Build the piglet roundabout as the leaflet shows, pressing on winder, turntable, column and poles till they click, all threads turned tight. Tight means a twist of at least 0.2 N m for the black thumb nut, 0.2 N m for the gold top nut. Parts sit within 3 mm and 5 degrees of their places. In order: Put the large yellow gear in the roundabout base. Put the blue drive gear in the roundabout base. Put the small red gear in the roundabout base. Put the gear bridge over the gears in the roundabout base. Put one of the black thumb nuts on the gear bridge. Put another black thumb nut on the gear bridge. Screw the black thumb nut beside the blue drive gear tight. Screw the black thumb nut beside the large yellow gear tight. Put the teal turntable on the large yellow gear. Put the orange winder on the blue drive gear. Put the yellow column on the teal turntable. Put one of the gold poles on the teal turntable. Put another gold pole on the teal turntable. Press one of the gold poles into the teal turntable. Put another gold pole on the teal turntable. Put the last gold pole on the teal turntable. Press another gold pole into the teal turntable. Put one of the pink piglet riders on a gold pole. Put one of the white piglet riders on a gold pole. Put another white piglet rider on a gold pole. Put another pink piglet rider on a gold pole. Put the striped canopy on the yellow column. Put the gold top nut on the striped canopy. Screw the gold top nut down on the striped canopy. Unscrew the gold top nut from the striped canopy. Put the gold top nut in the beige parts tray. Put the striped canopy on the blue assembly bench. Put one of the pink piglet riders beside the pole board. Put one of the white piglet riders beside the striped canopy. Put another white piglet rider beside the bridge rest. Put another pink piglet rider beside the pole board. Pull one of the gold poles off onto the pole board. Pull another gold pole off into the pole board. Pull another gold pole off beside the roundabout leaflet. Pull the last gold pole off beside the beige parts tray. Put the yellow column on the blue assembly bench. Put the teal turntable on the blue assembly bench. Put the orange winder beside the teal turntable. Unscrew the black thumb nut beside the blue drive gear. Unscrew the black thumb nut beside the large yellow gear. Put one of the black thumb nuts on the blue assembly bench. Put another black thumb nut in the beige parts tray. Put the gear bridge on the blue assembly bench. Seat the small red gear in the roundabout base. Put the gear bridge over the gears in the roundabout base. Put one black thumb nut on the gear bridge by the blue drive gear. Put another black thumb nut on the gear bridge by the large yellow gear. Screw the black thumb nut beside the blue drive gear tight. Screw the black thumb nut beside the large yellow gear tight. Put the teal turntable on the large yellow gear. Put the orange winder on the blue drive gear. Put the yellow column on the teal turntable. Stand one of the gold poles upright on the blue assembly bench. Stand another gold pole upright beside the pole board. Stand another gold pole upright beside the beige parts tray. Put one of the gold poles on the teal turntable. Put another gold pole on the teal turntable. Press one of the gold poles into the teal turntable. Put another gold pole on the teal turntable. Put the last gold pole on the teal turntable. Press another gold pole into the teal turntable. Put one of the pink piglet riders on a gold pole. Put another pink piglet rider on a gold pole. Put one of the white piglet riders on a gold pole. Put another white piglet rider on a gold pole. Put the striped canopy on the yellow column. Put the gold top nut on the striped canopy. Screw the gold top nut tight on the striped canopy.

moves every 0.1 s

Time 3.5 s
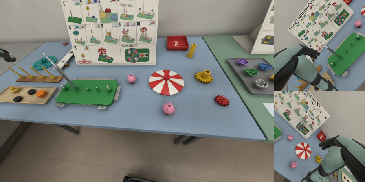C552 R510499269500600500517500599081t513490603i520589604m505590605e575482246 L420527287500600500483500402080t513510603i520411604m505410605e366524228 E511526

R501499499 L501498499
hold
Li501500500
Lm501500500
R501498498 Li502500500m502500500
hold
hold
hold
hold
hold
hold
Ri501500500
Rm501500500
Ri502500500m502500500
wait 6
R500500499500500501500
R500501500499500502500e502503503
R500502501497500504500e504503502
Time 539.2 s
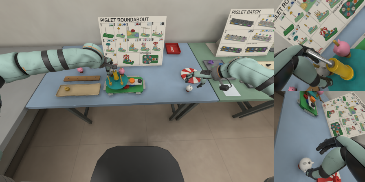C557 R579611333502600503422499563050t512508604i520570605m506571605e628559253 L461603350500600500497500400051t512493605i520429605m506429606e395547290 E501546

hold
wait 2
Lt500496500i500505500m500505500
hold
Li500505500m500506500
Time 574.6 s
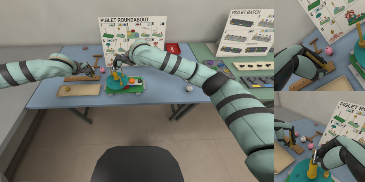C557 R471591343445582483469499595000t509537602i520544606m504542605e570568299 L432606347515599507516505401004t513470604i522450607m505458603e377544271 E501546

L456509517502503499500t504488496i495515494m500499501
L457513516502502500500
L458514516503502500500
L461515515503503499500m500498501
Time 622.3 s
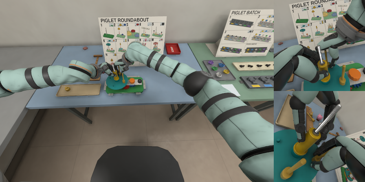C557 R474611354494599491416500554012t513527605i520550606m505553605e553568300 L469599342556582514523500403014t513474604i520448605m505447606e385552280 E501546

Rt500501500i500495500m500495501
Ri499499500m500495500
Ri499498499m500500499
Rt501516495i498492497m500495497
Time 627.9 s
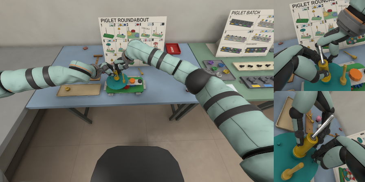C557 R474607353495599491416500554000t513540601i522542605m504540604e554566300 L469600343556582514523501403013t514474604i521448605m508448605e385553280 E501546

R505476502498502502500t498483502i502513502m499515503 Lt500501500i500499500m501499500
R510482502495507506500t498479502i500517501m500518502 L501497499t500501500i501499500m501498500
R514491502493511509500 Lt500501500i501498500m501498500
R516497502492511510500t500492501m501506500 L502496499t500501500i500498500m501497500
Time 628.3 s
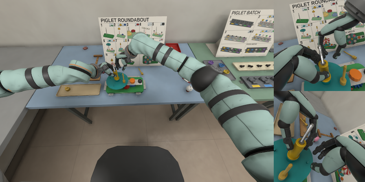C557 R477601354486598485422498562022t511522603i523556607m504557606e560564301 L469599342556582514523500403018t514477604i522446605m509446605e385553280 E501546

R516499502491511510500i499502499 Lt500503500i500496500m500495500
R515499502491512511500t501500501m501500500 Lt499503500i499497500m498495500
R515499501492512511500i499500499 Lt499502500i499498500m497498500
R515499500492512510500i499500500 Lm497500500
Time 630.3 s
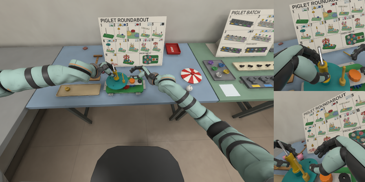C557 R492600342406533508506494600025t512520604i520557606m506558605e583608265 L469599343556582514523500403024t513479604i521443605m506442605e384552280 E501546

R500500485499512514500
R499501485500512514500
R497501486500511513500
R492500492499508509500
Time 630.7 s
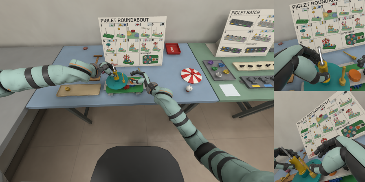C557 R492600337404514524524498597025t512520604i520557606m506558605e569620247 L469599343556582514523500403024t513479604i521443605m506442605e384552280 E501546

R488500497499505506500
R492500499
hold
hold
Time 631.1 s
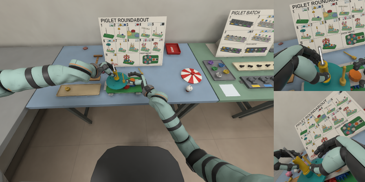C557 R489601337405509528529500596025t512520604i520557606m506558605e562622243 L469599343556582514523500403024t513479604i521443605m506442605e385552280 E501546

hold
hold
hold
hold
hold
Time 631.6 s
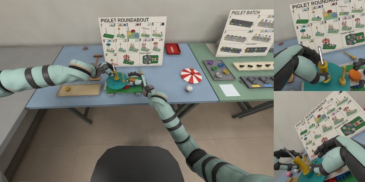C557 R489601336405509528528500596025t512520604i520557606m506558605e562622243 L469599343556582514523500403024t513479604i521443605m506442605e384552280 E501546

R491499502501500500500t500503500i500497499m500497500 L500498499i499500500m500501500
R483500505m500498500 L499497499t500492498i499504499m500505498
R484501505t501515496i499492498m499493498 Lt500499500i500502500m500502500
R488500503t500501500i500501500m499500500 Lt500492498i500504499m500504498
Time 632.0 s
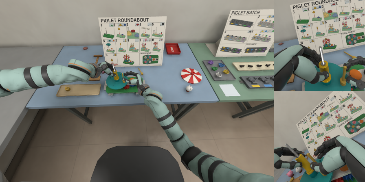C557 R483601339404509528528500596012t513528603i519552604m505553604e557621245 L469599343556582514523500403019t513476604i520445605m506445605e384552280 E501546

Rt501512497i500495499m500494498 Lt501484495i499508498m499507497
Rt500495502i501503501m500502501 Lt501488497i499505499m499505498
R501499499t501506498i500497499m500497499 L501498500t501493498i499503499m500501500
Rt500493502i500503501m500503502
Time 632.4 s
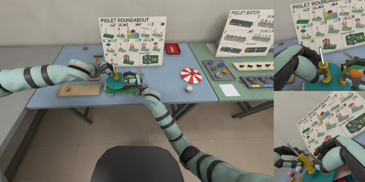C557 R481602339405509528528500596009t513530603i520552604m505552604e555621245 L469599343556582514523500403015t512474603i520446605m505448604e384552280 E501546

Rt500498501i500500501m500499501 Lt501492498m500501500
Rt499499502i500499501m500497501 Lt502482494i499508498m500506498
Rt500503501i500496500m500495500 Lt504472487i498514495m499511495
Rt500504500i500495500m500495500 Lt505469485i498515494m499512494
Rt500505500i500495500m500495500 Lt505468484i498516494m499515493
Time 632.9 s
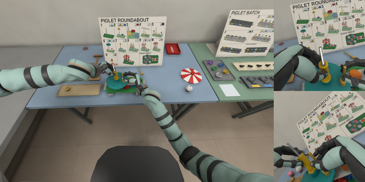C557 R481602339405509528528500596007t513530605i520550605m505549605e555621245 L469599343556582514523500403013t512473603i519447605m504448604e384552280 E501546

Rt500505500i500495500m500495500 Li498517494
Rt500503500i500495500m500499500
Rt500502499i500498500m500499499
Rt501515494i499494497m500493496
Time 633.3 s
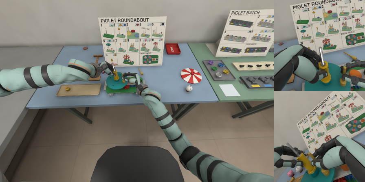C557 R481602339405509528528500596003t513531605i520547606m505547606e555621245 L469598343556582514523501403012t511473603i519448605m503449604e384552280 E501546

R500498500t503528486i497488494m499486493 L501499500499500500500
Rt505535479i496483491m498482490
Rm498483490
hold
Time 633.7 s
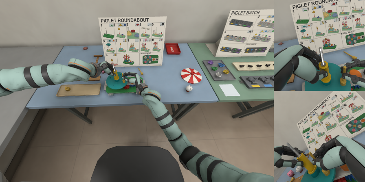C557 R481601339405509528528500596000t513534604i519546605m505546605e555621246 L469598343556582513523500403012t511473603i519448605m503449604e384552280 E501546

hold
Ri497483491 L501501499
L502503499
R500497499 L502504500
R500495499 L502505500
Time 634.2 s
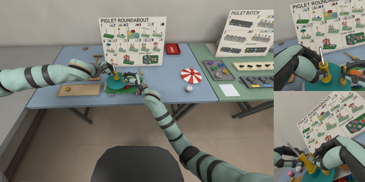C557 R481601339405509528529500596000t512534604i520546605m505546605e555621246 L469599343556582514523500403012t512474603i519448605m503450603e384552281 E501546

R500494500 L503506500
R501493500 L503506500
R501493500
R500493500
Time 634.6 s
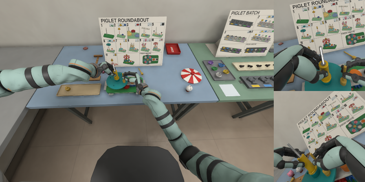C557 R482601339405509528529500596000t510534604i520546605m505546605e555621246 L469599343556582514523500403012t512474604i519448605m503450603e385553280 E501546

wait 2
Rt510533480m499482489
hold
R501495499t511534479i495482491
Rt511535477i495481490m499481488
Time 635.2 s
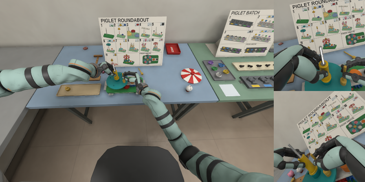C557 R481600339404509528528500596000t510534604i520546605m504546605e555621246 L469599343556582514523500403012t513474604i519448605m503450603e384553280 E501546

R501497500t508536477i495482491
R501500501
R501499501
hold
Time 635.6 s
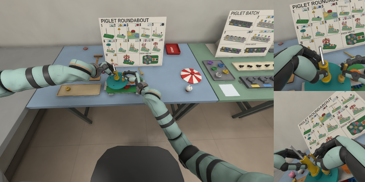C557 R481599340404509528528499596000t510534604i521545605m505546605e554621247 L469599344556582514523501403012t513473603i519448605m503450603e385553281 E501546

R501499500
hold
hold
Ri496485492m498479487
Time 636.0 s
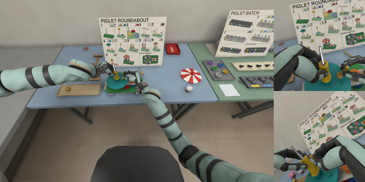C557 R481599340405509528528499596000t508539602i519541603m505545605e554621247 L469599344556582514523501403012t513473603i519448605m503450603e385553281 E501546

Rt510530480i496487492
R502500501t508526482i498492496
Rt508526482
Ri498493496
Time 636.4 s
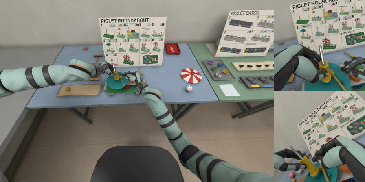C557 R482599340405509528528500596000t510543600i518535601m505546605e555621247 L469599344556582514523501403012t513473603i519448605m503450603e385553281 E501546

Ri498492495
hold
hold
Rt507520487i499497498m498484491
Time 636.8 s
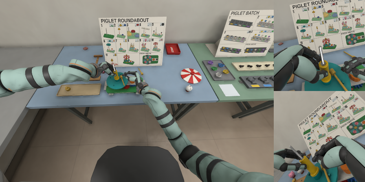C557 R482599340405509528528499596000t510543600i517534601m505546605e555621247 L469599344556582514523501403012t513473603i519448605m503450603e385553281 E501546

Rt506513492i501500500m499488494
Rt505506496i502503502m498492496
Rt504498499i503505503m498495498
Rt503493502i503507504m501498500
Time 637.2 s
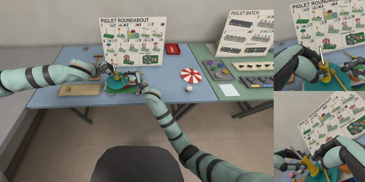C557 R482599340405509528528499596000t511542600i519538603m503545605e555621247 L469599344556582514523501403012t513473603i519448605m503450603e385553281 E501546

hold
Rt502495502i502505502
Lt503475489i499512495m501510495
Rt500493501i501504501m500504500 L503504500t501491498i500504499m501503499
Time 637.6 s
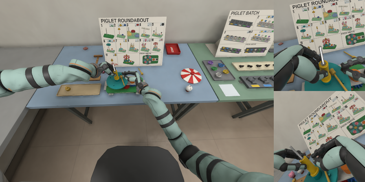C557 R482599340405509528528499596000t513537602i522544606m505544606e555621247 L469599344556582514523501403012t513474603i520448605m503450603e385553281 E501546

R503498500t500485502i501512501m501513500 L503503500t500501500i500499500m500499500
R513497497500500499500t500480502i500517501m501518500e515500501 L503501500t500501500i499499500m499499500
R524495493499499496500t500484501i500516500e532499505 L503500500t500501499i499498500m499498500
R528493491498496491500i499510499e544494513 L502497499t500501499i499498500m499497500
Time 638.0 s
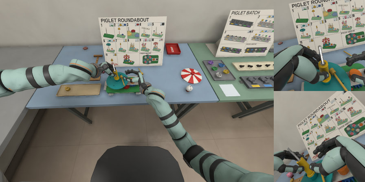C557 R487598338405512528528499596028t513519604i522559607m505560606e562621247 L469599343556582513523500403017t512477604i520446605m503449603e385553280 E501546

R528492491496495486500i498504499e545488519 L500494498t500505500i500494500m500493501
R524491492496495486500 L494487497t500506500m501494501
R519493494497495488500t500500501 L488479495t500505501m502495501
R511496496498497492500 L485476494t500502501m502497501
